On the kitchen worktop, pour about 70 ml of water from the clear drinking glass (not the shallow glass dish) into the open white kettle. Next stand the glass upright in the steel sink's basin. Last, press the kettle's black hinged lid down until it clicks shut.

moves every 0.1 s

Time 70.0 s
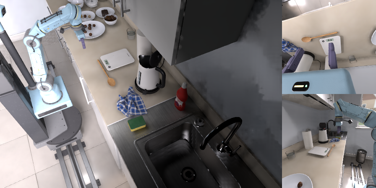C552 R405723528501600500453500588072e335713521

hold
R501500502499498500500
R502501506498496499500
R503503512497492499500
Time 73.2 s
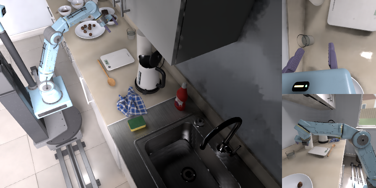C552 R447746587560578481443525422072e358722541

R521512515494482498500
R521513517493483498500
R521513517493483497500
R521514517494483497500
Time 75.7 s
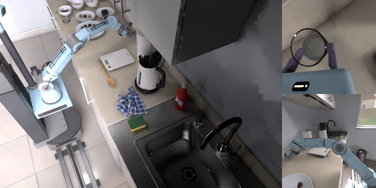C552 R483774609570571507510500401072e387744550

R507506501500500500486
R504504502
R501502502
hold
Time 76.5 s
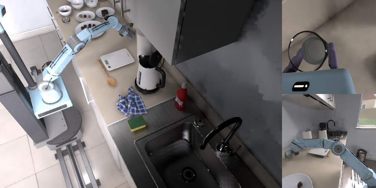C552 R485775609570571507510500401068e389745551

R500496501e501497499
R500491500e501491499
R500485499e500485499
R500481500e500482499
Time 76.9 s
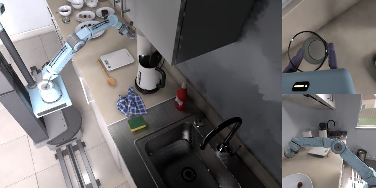C552 R485771610570571507510500401068e389742551

R500477500e500479500
R499473499e499478500
R499474500501500500500e499479500
R500477500e500480500
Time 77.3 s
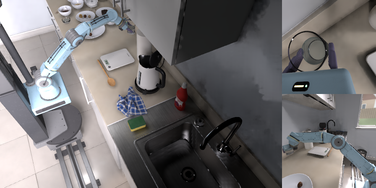C552 R485760609570571507510500401068e389733551

R500479500e500480500
R500479500e500480500
R500480500e500480500
R500480500e500480500
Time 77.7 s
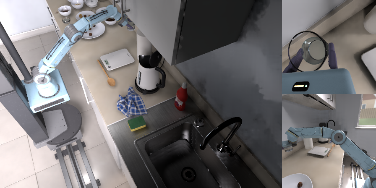C552 R485752609570571507510500401068e389725551

R499480500e500480500
R499479500e500481500
R500480500e500482500
R500482500e501481500
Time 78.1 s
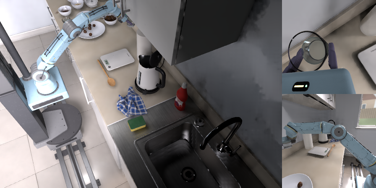C552 R485743609570571507510500401068e389717551

R500481500e500480500
R500480500e500480500
R499480500e500480500
R499481500e500480499
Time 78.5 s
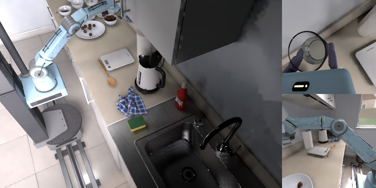C552 R485735609570571507510500401068e389708551

R500479500e500480500
R500479500e500480500
R500480500e500480500
R500480500e500480500
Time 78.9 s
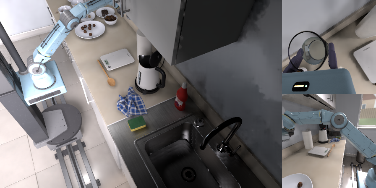C552 R485726609570571507510500401068e389700551

R499480500e500480499
R499480500e500480499
R500479500e500480500
R500478500e500479500
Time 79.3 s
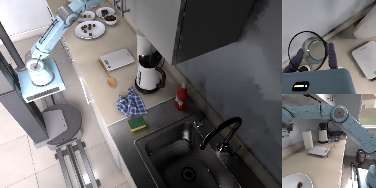C552 R485718610570571507510500401068e389691551

R499480500e500480500
R500480500e500481500
R500483500e500481499
R500487500e501480498
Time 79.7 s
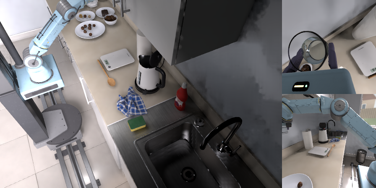C552 R485710610570571507510500401068e389683551

R499491500e501486499
hold
hold
R500498499
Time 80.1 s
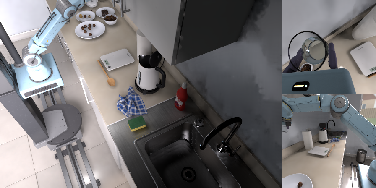C552 R485709610570571507510500401068e389679551

hold
hold
R498499499500502500500
R496499498500504500500
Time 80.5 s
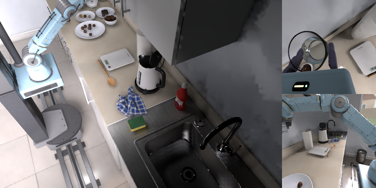C552 R484709609570571506508500400068e389679551

R492499497500508500500
R489499495500511500500
R485499494500515500500
R483499492500517500500
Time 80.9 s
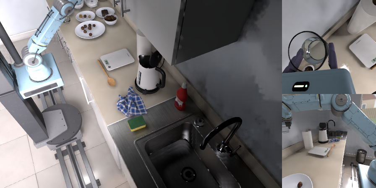C552 R479709607570571493490500401068e385677554

R482499493500518500500
R482499493500518500500
R483499494500518500500
R482499494500518500500
